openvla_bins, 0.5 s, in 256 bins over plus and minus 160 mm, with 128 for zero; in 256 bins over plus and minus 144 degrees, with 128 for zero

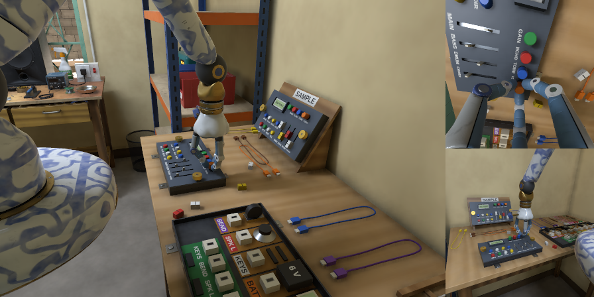R -30 40 780, -1 90 44, 100 2 -1, 11, tips 0 -14 146, 11 6 146, -13 7 146. Base. Camera 426, 1 -90 -43

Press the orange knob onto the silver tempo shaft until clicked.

128 130 129 128 128 128 28 128 116 133 142 136 136 115 136 136 128 128 128
